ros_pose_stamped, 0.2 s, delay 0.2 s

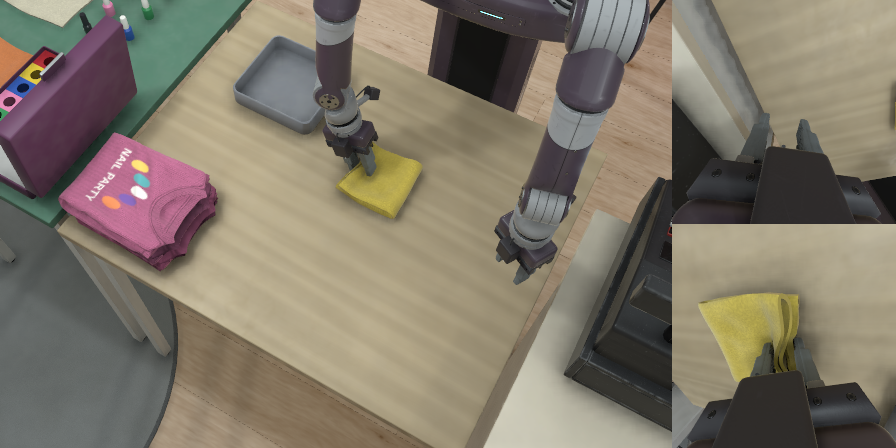R 337 -73 19, -1 31 -95, 4 -95 -31, 30. L 461 293 146, 0 0 -100, -50 -87 0, 41. Base. Camera 1090 299 1300, -42 -24 -88, -50 87 0
right_pose: {position: {x: 0.3369, y: -0.0727, z: 0.0194}, orientation: {x: -0.987, y: -0.019, z: 0.000, w: 0.158}}
right_gripper: {position: 0.0301}
left_pose: {position: {x: 0.4614, y: 0.2930, z: 0.1458}, orientation: {x: -0.967, y: 0.257, z: 0.001, w: 0.001}}
left_gripper: {position: 0.0405}
base: {forward: 0.0000, left: 0.0000, turn_left: 0.000}

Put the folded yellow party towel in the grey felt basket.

right_pose: {position: {x: 0.3365, y: -0.0696, z: 0.0176}, orientation: {x: -0.982, y: -0.015, z: 0.000, w: 0.191}}
right_gripper: {position: 0.0218}
left_pose: {position: {x: 0.4617, y: 0.2930, z: 0.1456}, orientation: {x: -0.967, y: 0.257, z: 0.001, w: 0.001}}
base: {forward: 0.0001, left: -0.0001, turn_left: 0.000}
